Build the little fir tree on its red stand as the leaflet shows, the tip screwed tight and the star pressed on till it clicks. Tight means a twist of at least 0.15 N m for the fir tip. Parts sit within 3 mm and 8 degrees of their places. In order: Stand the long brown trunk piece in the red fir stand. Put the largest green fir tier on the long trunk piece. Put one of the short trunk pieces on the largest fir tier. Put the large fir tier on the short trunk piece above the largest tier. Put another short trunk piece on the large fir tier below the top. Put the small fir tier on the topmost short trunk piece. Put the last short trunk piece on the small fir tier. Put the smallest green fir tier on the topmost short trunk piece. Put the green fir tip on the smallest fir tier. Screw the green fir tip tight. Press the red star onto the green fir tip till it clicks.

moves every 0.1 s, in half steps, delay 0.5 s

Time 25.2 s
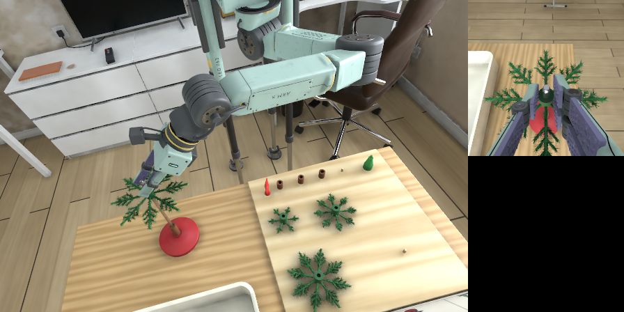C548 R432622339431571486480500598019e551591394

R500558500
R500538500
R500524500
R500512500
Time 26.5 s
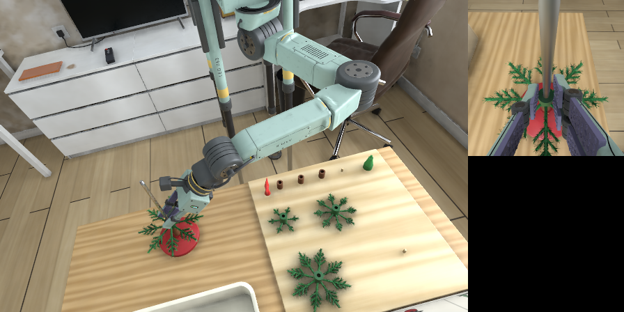C548 R432650339431571486479500598023e552606393

hold
R503486501
R510474503
R533468507
R556470513500502500500
R584478519500506500500
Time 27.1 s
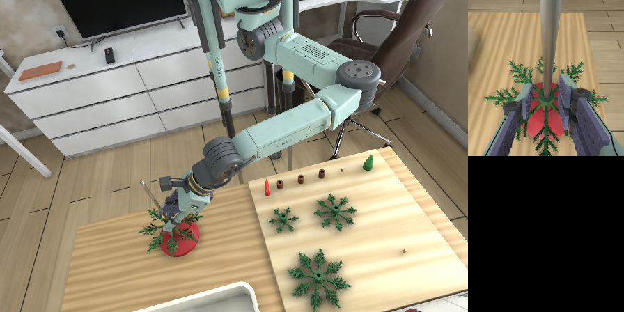C548 R432650339431571486479500598033e552606393

R600490526500510500507
R608498532500512500500
R608500536500514500500
R609500540500516500500
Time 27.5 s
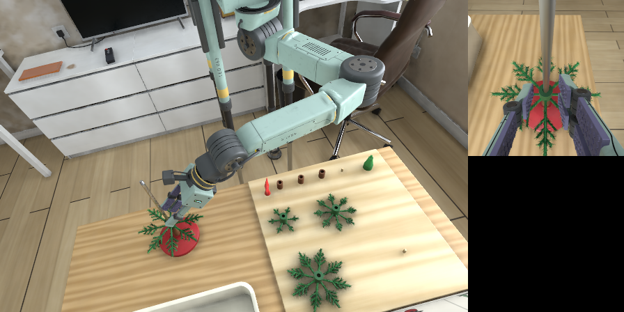C548 R438645341431571486480500598033e557604397

R608502542502516499500
R608502542502516499500
R606502543502516499500
R606502543502516499500
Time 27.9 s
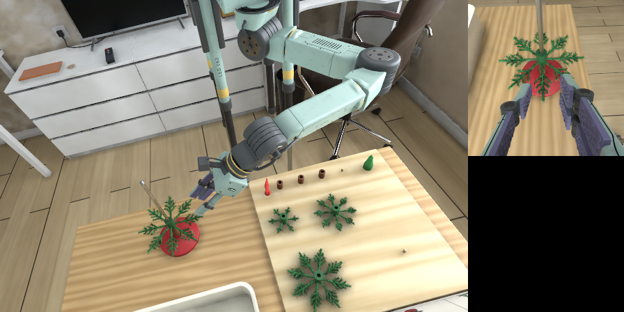C548 R460643347430571490487501599040e571609411

R606502543502516499500
R606504543502516499500
R608506542500516500500
R606510541500516500500
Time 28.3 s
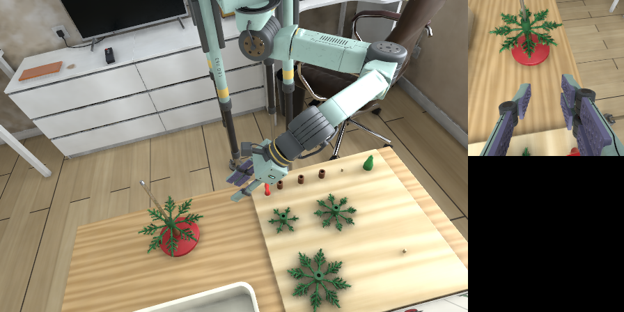C548 R485643357429571499499500600040e581614427

R608514542502516499500
R604520544502516499500e510504550
R604526542501516497500e508504544
R598534538501514497500e506506538
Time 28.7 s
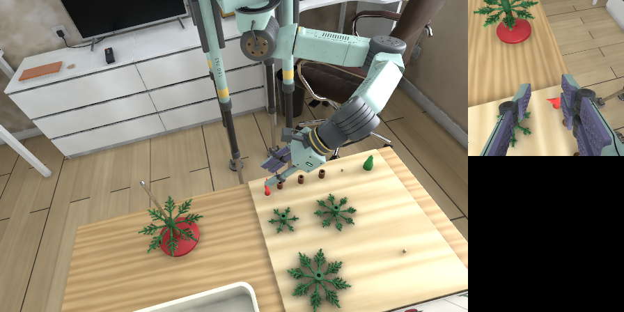C548 R504644365429570505508501600040e586618441

R583538533502514499500
R561532524502510499500
R538522516502506499500
R520514507499504498500
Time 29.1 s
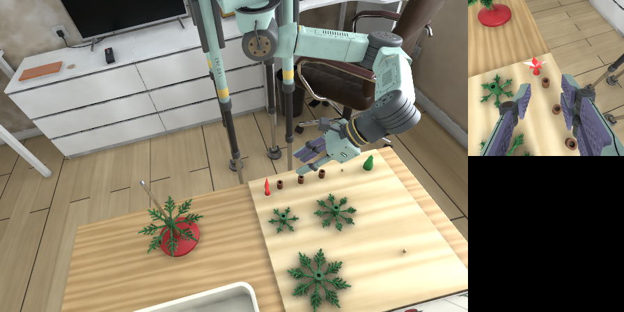C548 R529648374431571514520501598040e588620452

hold
hold
hold
R492510501502500499490
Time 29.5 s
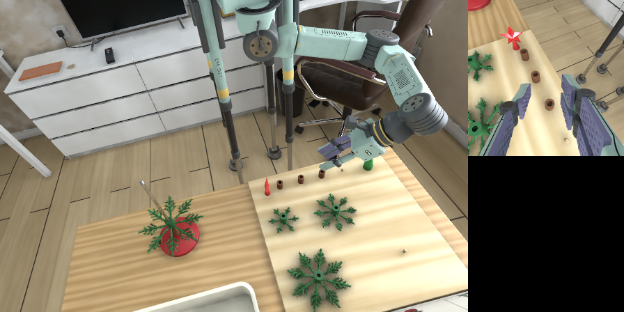C548 R539653379431570518525500597040e588622457

R486522503
R484540504
R488552502
R493548503
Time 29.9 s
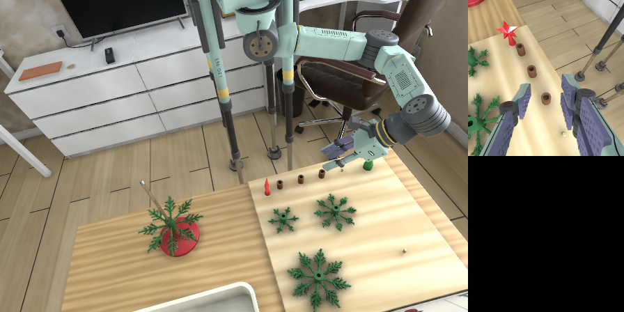C548 R540654379432571518526501596040e588623457

R498534501
R500524500
R500518500
R500510500
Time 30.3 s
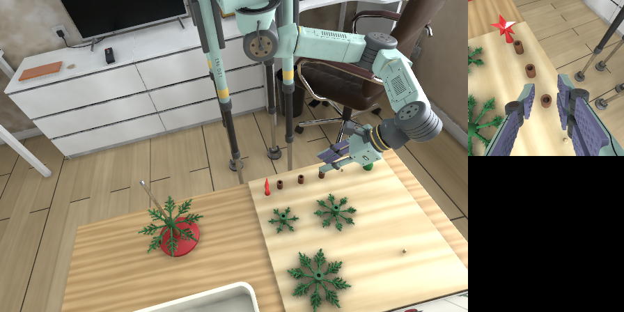C548 R537662380432571519526500596030e588627458

hold
hold
R500500500500500500470
hold
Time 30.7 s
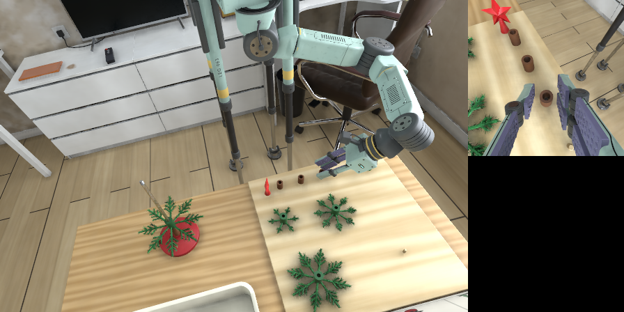C548 R537667380432571519526500596030e587630458

hold
hold
hold
hold
hold
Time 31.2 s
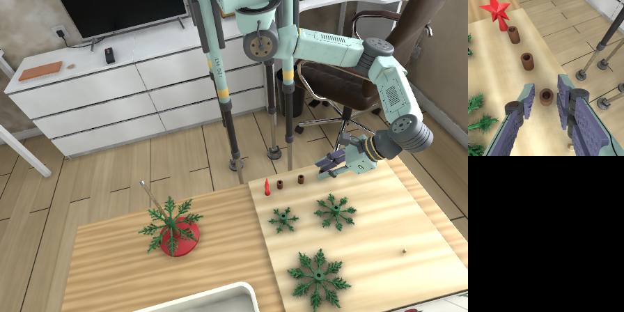C548 R537668380432571519526500596023e587630458

hold
R500486500
R500470500
R500446500
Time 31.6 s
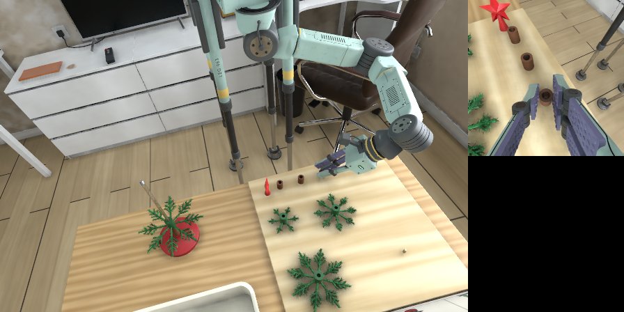C548 R537668380432571519526500596017e587630458

R500430500
R500434500
R500452500
R500476500
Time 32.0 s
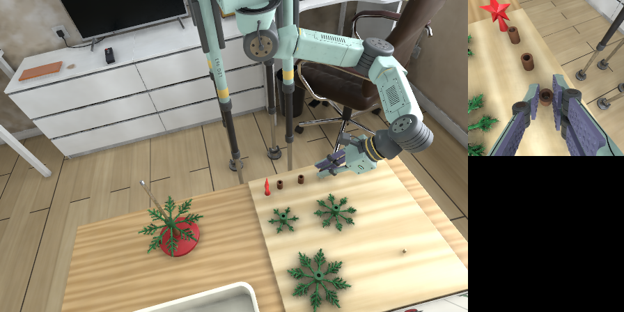C548 R537666380432571519526500597017e587628458

hold
hold
hold
R490492497
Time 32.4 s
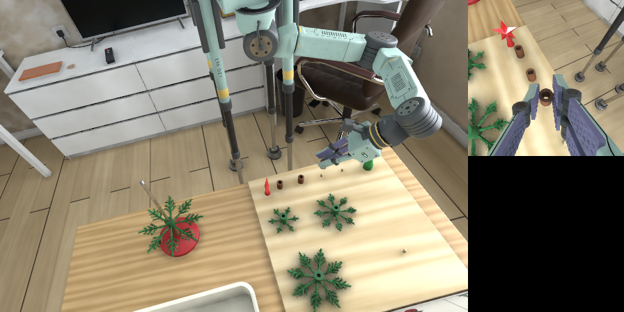C548 R537653380432571519526500597017e588622457

R477478491
R458460484e501472474
R442444477
R427434470
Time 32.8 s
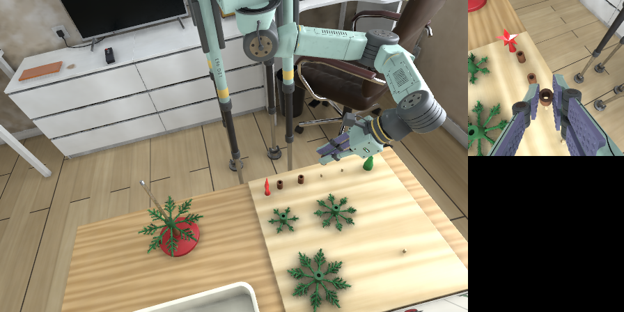C548 R537652380432571519526500596017e588622457

R420432469
R415436468
R415438468
R412438465
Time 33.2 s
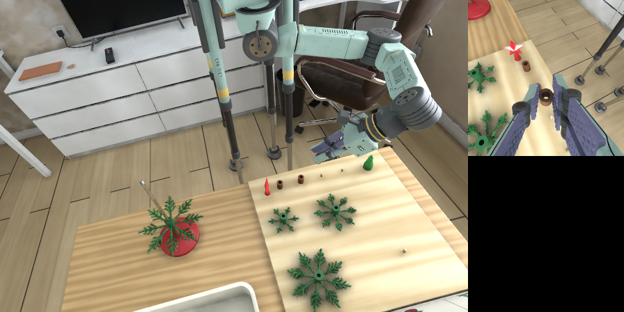C548 R529644377432571519526500596017e589617452

R412442465e477460434
R409444464
R407446465
R409448464
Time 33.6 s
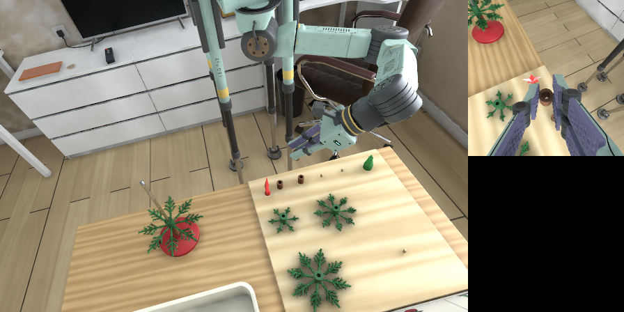C548 R510629369432571519527499596017e586610439

R409448464e455456433
R405450463e452456437
R405452463
R407452463
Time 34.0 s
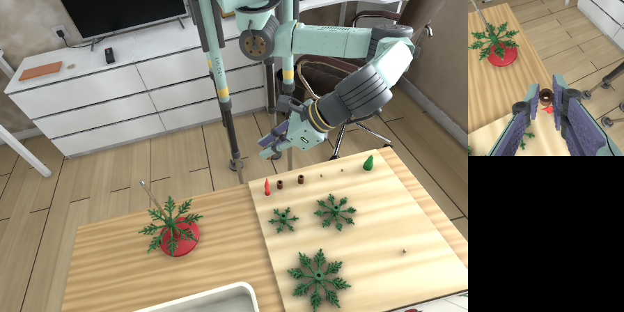C548 R493618363432571519527499596017e580601425

R407454463
R405456463
R405460463
R402464462
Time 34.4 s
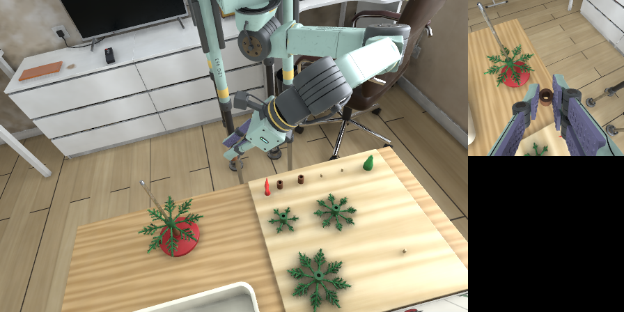C548 R474608355432571519527499596017e569592410

R403472460
R409486464e423478461
R425506471
R447518479
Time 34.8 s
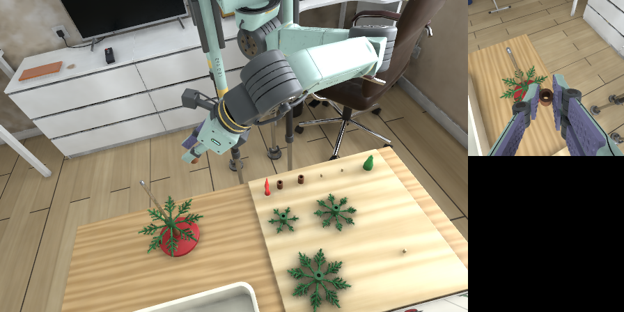C548 R452598347432571520527499596017e554585398

R471524485
R491518493
hold
hold
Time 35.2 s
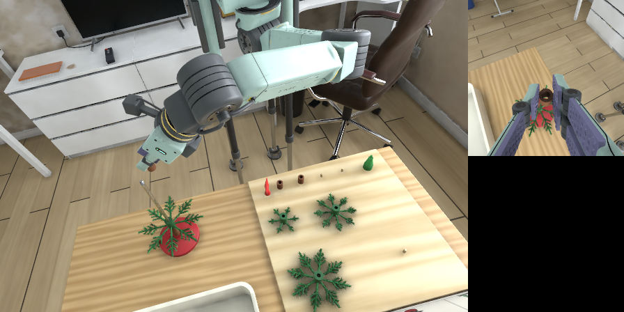C548 R434596340432571519527499596017e538581389

R500500500
hold
R500506500
R500514500
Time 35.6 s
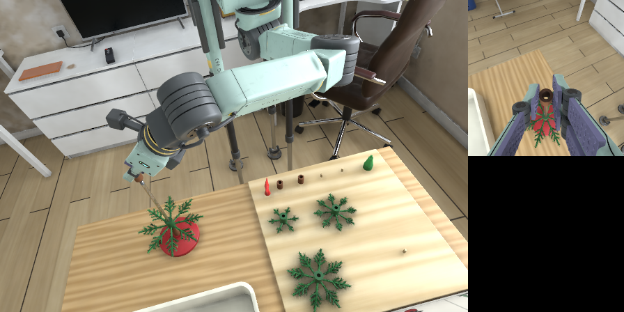C548 R431599339432571519526500596017e535582387

R500520500
R500524500
R500538500
R500556500
R500576500
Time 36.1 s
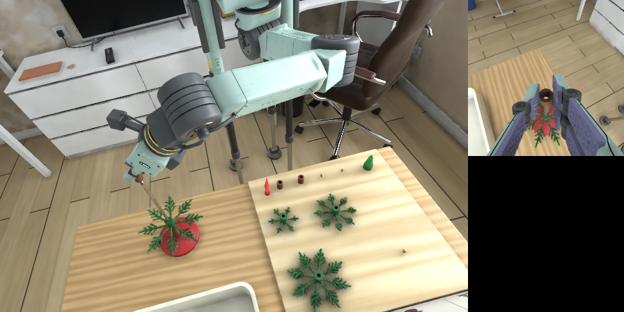C548 R431600339432571519526500596017e535583387

R502590499
R502596499
R500596500
R500594500e511540502
